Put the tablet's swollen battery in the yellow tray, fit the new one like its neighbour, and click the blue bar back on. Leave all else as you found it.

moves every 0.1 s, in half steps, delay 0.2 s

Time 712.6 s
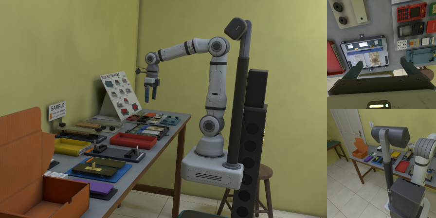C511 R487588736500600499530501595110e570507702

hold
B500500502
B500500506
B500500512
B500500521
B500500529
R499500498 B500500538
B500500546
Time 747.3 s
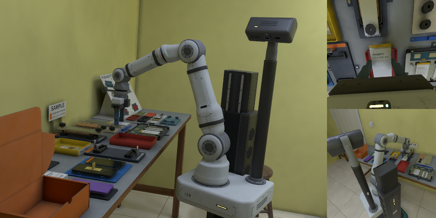C511 R455606665499600499524501597058e531513624

R563500591
R564500592
R565498591
R564498589
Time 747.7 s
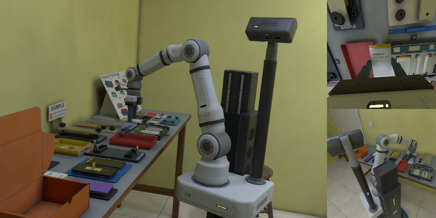C511 R468606685499600499524502597058e535513630

R563500591
R563506588
R560512585
R549526570
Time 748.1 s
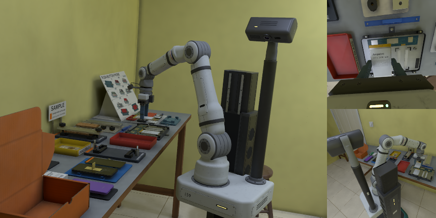C511 R482606704499600499523502597058e537514638

R536538553
R522544531
R511542517
R505534506
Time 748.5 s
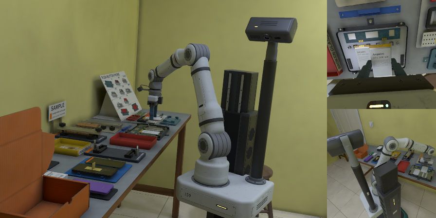C511 R493611720499600499524502597058e537518647

R501526502
R499516498
R499510498
R500504500
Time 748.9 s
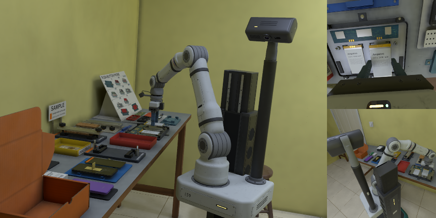C511 R495619722499600499524501597058e536519650

hold
hold
hold
R500508500
R502514499
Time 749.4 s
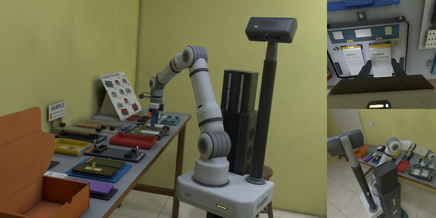C511 R494620722499600499524501597058e536520651

R502518499
R499516498
R499514498
R500508500
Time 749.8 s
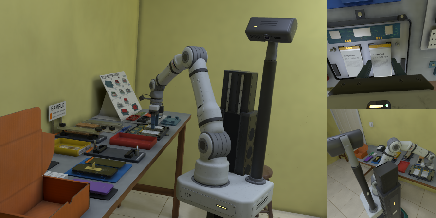C511 R495623722499600499524501597058e536520651

R500504500
hold
hold
R500500500502502499509
hold
